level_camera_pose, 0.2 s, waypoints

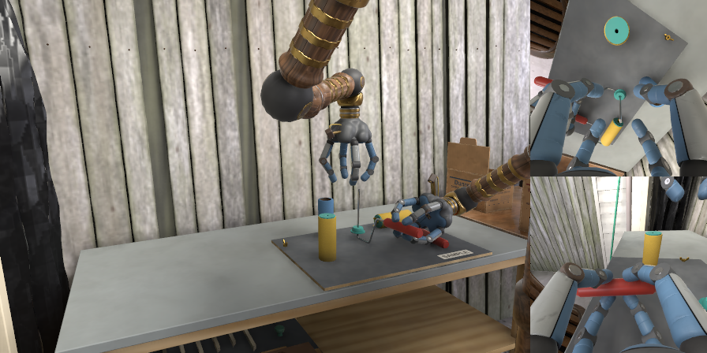R 384 390 1113, -86 13 -49, -25 74 63, 33, tips 0 -26 177, 26 -3 177, -2 26 177, -26 5 177. L 248 255 1211, -1 100 1, -100 -1 -5, 73, tips 0 46 179, 47 0 179, 0 -46 179, -47 0 179. Base. Camera 491, -1 20 98, 100 4 0
R596597528414513451475574563033t500500500i500500500m500500500r500500500 L562564553499600501400499495073t500500500i500500500m500500500r500500500 B500500500

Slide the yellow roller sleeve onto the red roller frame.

R596597528414514451476574563017t497518490i478517488m517477486r525481485 L548567535500600500403500525073 B500499500
